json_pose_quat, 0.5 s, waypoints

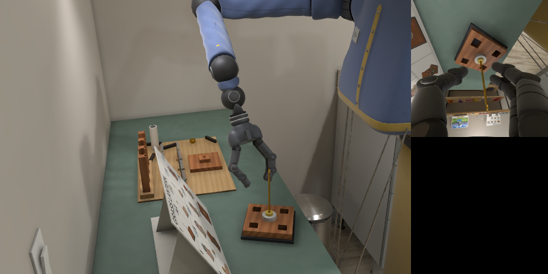R 504 101 152, -20 43 -88, -97 -22 11, 48, tips 0 -36 176, 15 35 178, -15 34 178. Base. Camera 707 1293 850, -4 -91 -41, -100 7 -6
{"arm": {"position": [0.504, 0.101, 0.152], "rotation": [0.105, -0.749, 0.616, 0.220], "gripper": 0.048, "thumb": [0.000, -0.036, 0.176], "index": [0.015, 0.035, 0.178], "middle": [-0.015, 0.034, 0.178]}, "base": [0.000, 0.000, 0.000]}

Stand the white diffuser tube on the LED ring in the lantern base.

{"arm": {"position": [0.608, -0.066, 0.161], "rotation": [0.075, -0.760, 0.625, 0.162], "thumb": [0.000, -0.037, 0.176], "middle": [-0.015, 0.035, 0.178]}}
